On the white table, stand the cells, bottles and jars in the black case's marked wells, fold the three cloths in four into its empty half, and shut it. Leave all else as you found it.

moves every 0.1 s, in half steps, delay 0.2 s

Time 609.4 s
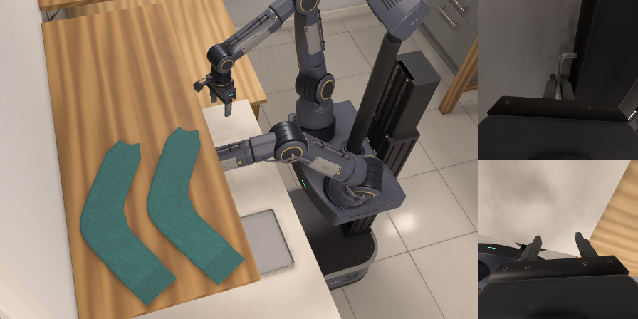C556 R492827530500600499437501578069e554739570 L415804416413541471539591513010e542766451

L513490504
L513490504
L515490505
L515490505
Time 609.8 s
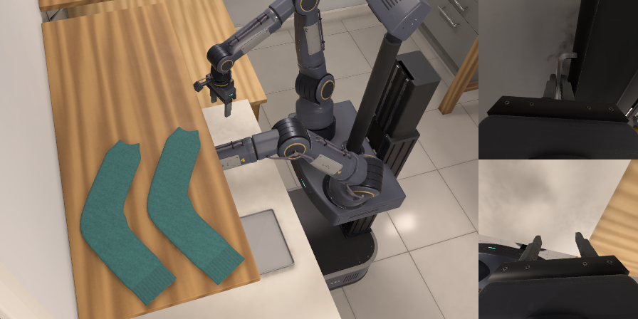C556 R492827530500600499437501578069e554739570 L418803417413541471539591513010e544764452

L513492504
L513492504
L513492504
L515490505
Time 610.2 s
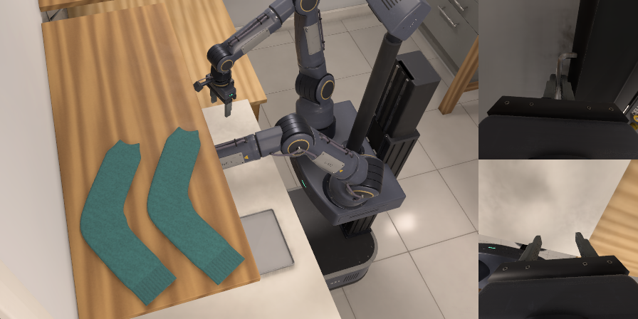C556 R492827530500600499437501578069e554739570 L420802418413541471539591513010e546761454

L515492505
L513492504
L513494504
L513492504
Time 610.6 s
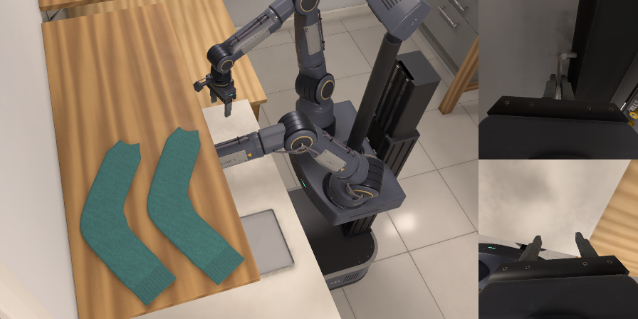C556 R492827530500600499437501578069e554739570 L422802418413541471538591513010e548759455

L515492505504500501500
L515492505
L513494504
L513494504
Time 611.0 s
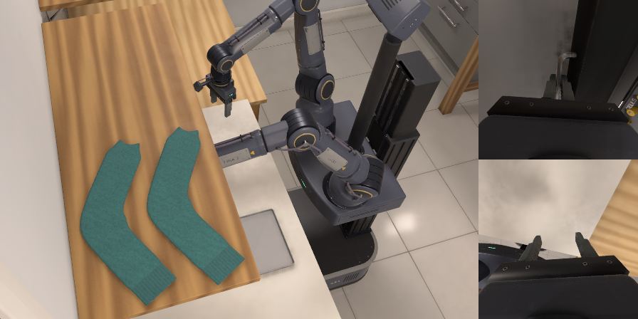C556 R492827530500600499437501578069e554739570 L425801419413541471538591513010e550757455

L515494505
L515492505
L516494503
L516494503
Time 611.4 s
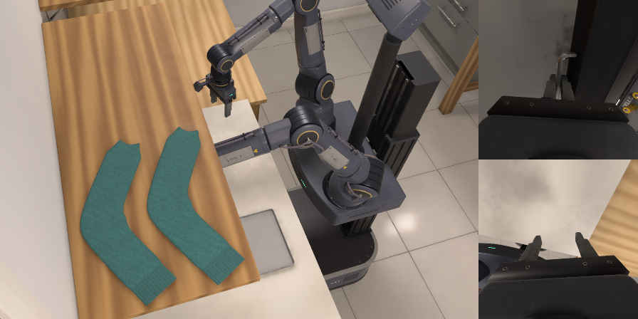C556 R492827530500600499437501578069e554739570 L427801420413541471538591513010e552756456

L515496505
L513494504
L513494504
L515494505
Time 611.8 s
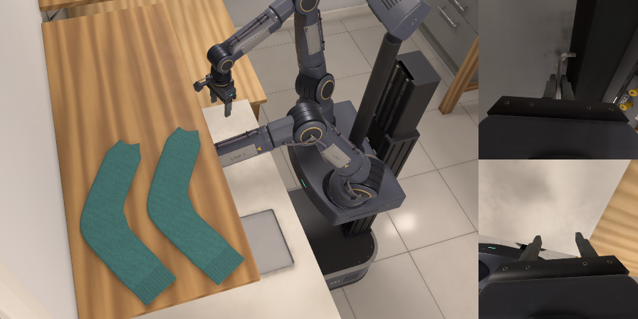C556 R492827530500600499437501578069e554739570 L429801421413541471538591513010e553754458

L515494505
L516496503
L514496503
L515496505
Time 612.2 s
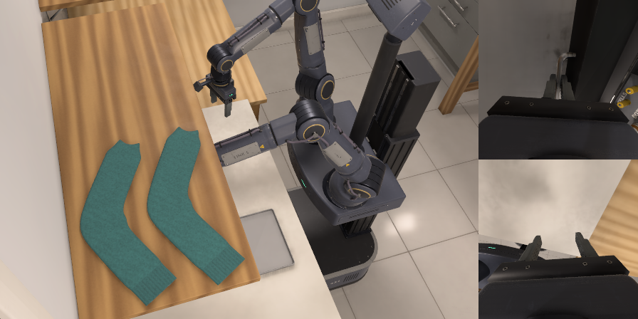C556 R492827530500600499437501578069e554739570 L432801422413541471538591513010e555753459

L515494505
L516494503
L516496503
L515496505
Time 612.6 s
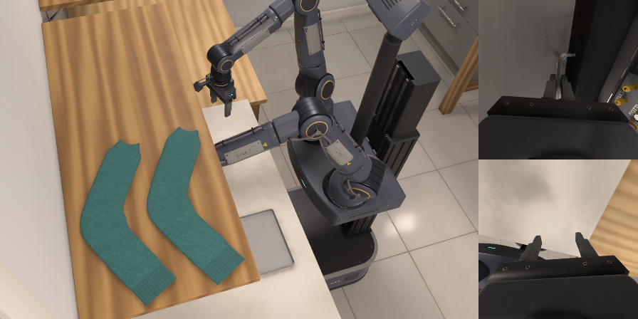C556 R492827530500600499437501578069e554739570 L434801423413541471538591513010e557751460

L515496505
L514496503
L516496503
L515498505
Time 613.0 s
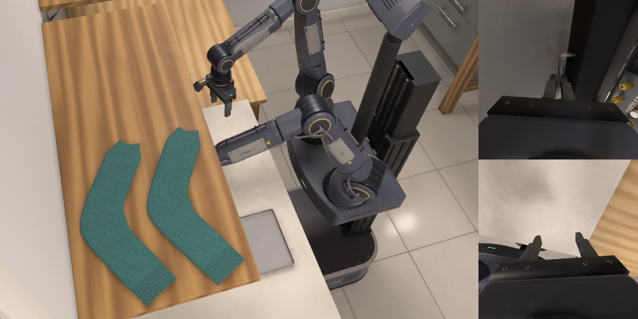C556 R492827530500600499437501578069e554739570 L436801423413541471538591513010e559750461

L515498505
L514496503
L516496503
L516498503
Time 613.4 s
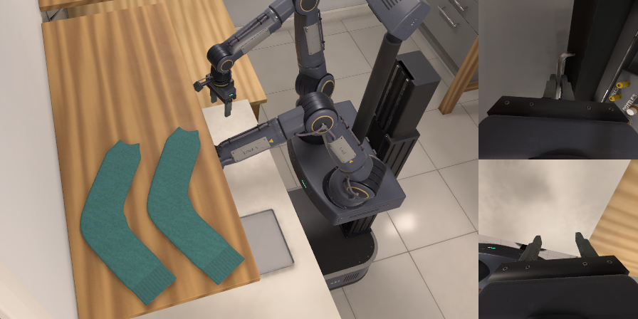C556 R492827530500600499437501578069e554739570 L439801424413541471538591513010e560749462

L516498503
L514498503
L514498503
L515498505
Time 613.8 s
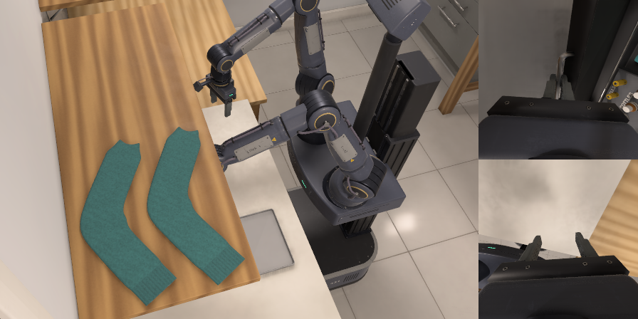C556 R492827531500600499437501578069e554739570 L441801425413540471538591513010e562748464

L516498503
L516498503
L516500503
L516500503
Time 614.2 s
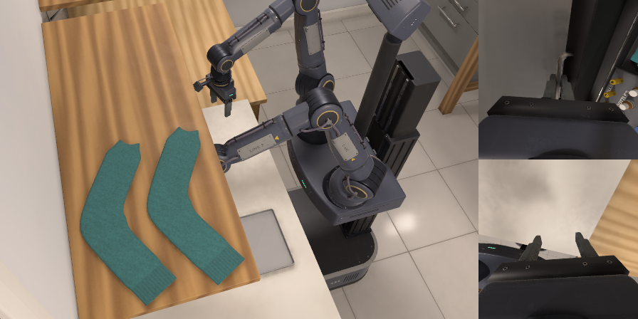C556 R492827530500600499437501578069e554739570 L443802426413541471538591513010e563747465

L514498503
L514498503
L514498503
L512498502
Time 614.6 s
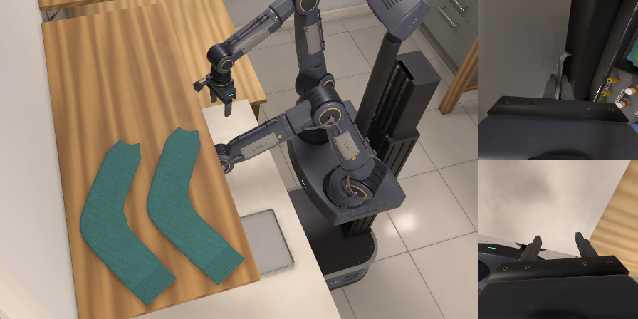C556 R492827531500600499437501578069e554739570 L445803426413541471538591513010e565746466

hold
hold
hold
L506498500
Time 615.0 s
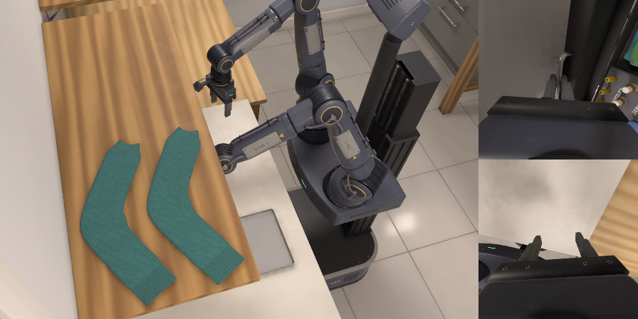C556 R492827530500600499437501578069e554739570 L447803427413541471538591513010e565746467

L510500501
L512500502
L515500501
L516500501
L516502501
